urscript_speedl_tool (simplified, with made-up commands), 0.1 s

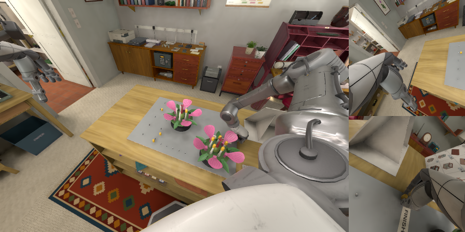R 401 661 407, 0 100 0, 88 0 -48, 4, tips 16 35 134, 17 64 136, 7 47 80, -11 43 71. L -398 210 322, 0 100 0, 42 0 -91, 104, tips 9 10 133, 25 -112 135, 6 -113 135, -11 -113 131. Base. Head -25 47. Camera 693, 0 73 68, 100 0 0

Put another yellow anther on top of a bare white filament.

right: speedl(in_tool([0.000, -0.004, -0.005, 0.00, 0.00, 0.00]), a=5)
right: rq_move(255)
right: set_thumb([0.010, 0.101, -0.050])
right: set_index([0.018, -0.094, -0.051])
right: set_middle([0.000, 0.000, -0.016])
right: set_ring([0.000, 0.000, -0.010])
left: speedl(in_tool([0.000, 0.000, 0.000, 0.00, 0.00, 0.00]), a=5)
left: rq_move(0)
left: set_thumb([0.000, 0.000, 0.000])
left: set_index([0.000, 0.000, 0.000])
left: set_middle([0.000, 0.000, 0.000])
left: set_ring([0.000, 0.000, 0.000])
set_base([0.000, 0.000, 0.00])
set_head([0.00, 0.00])
